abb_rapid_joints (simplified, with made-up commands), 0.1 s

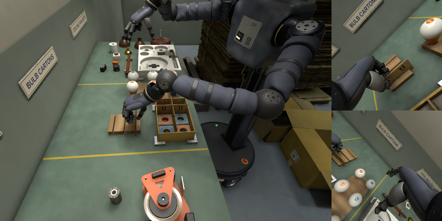R joints 76 35 -52 104 -128 101 -128, 581 -152 261, 0 0 -100, 100 0 0, 96, tips 15 -12 123, 23 106 124, 6 106 125, -10 41 66, -21 39 60. L joints 66 32 -66 77 54 -54 19, 693 140 69, 9 -3 -100, -91 41 -9, 8, tips 15 -34 124, 21 -56 126, 4 -57 125, -12 -55 121, -28 -58 110. Torso joints 700. Camera 774 657 574, -28 -68 -67, -94 35 4
T_ROB_R: MoveAbsJ [76.5,34.6,-52.4,104.4,-128.1,101.4,-128.0], v10, fine, tool0;
T_ROB_R: g_MoveTo 96.0;
T_ROB_R: Set_thumb [15.0,-12.3,123.0];
T_ROB_R: Set_index [23.2,105.5,124.3];
T_ROB_R: Set_middle [6.1,106.3,125.3];
T_ROB_R: Set_ring [-9.8,40.5,66.1];
T_ROB_R: Set_little [-21.5,38.8,59.9];
T_ROB_L: MoveAbsJ [65.5,32.1,-66.5,77.0,54.2,-54.1,19.3], v10, fine, tool0;
T_ROB_L: g_MoveTo 8.0;
T_ROB_L: Set_thumb [15.4,-33.5,124.2];
T_ROB_L: Set_index [21.5,-56.0,125.6];
T_ROB_L: Set_middle [4.0,-57.0,125.3];
T_ROB_L: Set_ring [-12.3,-55.4,121.4];
T_ROB_L: Set_little [-27.8,-58.2,109.7];
Set_torso [699.7];

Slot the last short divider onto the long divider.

T_ROB_R: Set_thumb [14.9,-12.0,123.1];
T_ROB_R: Set_index [22.6,105.6,124.3];
T_ROB_R: Set_middle [5.4,106.3,125.3];
T_ROB_R: Set_ring [-9.8,40.7,66.1];
T_ROB_R: Set_little [-21.3,38.8,59.8];
T_ROB_L: g_MoveTo 0.0;
T_ROB_L: Set_thumb [15.4,-37.5,124.2];
T_ROB_L: Set_index [21.5,-50.0,125.6];
T_ROB_L: Set_middle [4.0,-52.0,125.3];
T_ROB_L: Set_ring [-12.2,-51.2,121.9];
T_ROB_L: Set_little [-27.8,-53.2,108.7];
